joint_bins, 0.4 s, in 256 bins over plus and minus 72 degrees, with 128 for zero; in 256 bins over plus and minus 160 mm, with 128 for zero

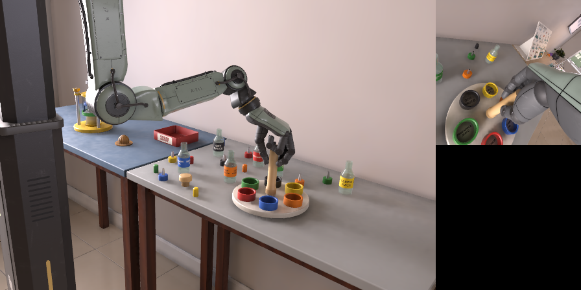R joints 4 -5 106 -27 -73 44, 526 -107 134, 2 -3 -100, 68 -73 3, 16, tips 19 39 148, 30 72 149, 7 76 149, -13 52 68. Torso joints 825. Base. Camera -277 -937 561, 56 77 -32, 82 -58 4

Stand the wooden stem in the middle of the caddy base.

118 144 110 110 93 184 2 128 127 128 129 129 128 128 128 128 128 128 128 128 128 128 128
